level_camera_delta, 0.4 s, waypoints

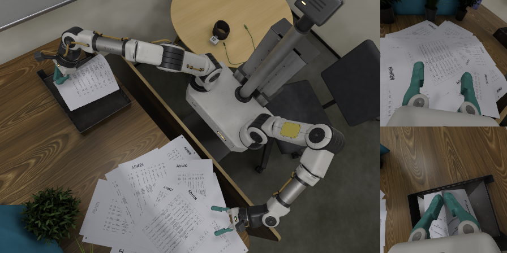R -335 848 465, -44 82 -36, -63 0 77, 1. L 276 901 -32, -86 50 -10, -11 0 99, 72. Camera 1046, 18 92 34, 98 -19 0

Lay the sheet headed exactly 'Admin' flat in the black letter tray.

R498658499500500500499 L500500500
